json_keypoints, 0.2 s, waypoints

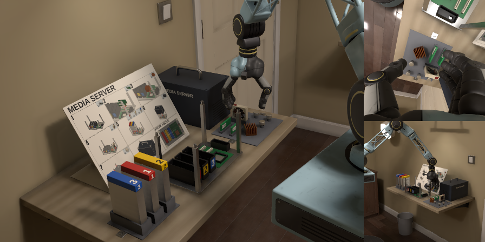R 671 -321 136, 4 1 -100, 88 48 4, 87, tips 0 -57 176, 30 53 178, 0 53 178, -30 53 178. Base. Camera -202 776 796, 66 -59 -46, -70 -71 -8
{"arm": {"points": [666.3, -322.7, 255.5, 624.3, -346.5, 133.4, 717.9, -295.4, 137.9], "thumb": [0.0, -56.7, 175.9], "index": [30.3, 53.4, 178.0], "middle": [0.0, 53.4, 178.0], "ring": [-30.3, 53.4, 178.0]}, "base": [0.0, 0.0, 0.000]}

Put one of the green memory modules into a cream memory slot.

{"arm": {"points": [684.1, -317.6, 233.3, 640.0, -334.8, 110.5, 741.1, -297.8, 116.4], "thumb": [0.0, -56.7, 175.4], "index": [30.3, 54.7, 178.0], "middle": [0.0, 54.7, 178.0], "ring": [-30.3, 54.7, 178.0]}}
